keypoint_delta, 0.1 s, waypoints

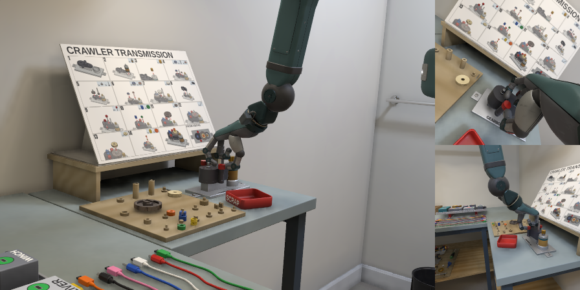R 22 272 1241, -15 99 -3, -69 -8 72, 8, tips 11 30 106, 26 63 108, 7 44 70. Base. Camera 336, 1 17 99, 100 -5 0

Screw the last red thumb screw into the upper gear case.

R500500499495499507504500497t499506499i501493498m500500500 B500500500
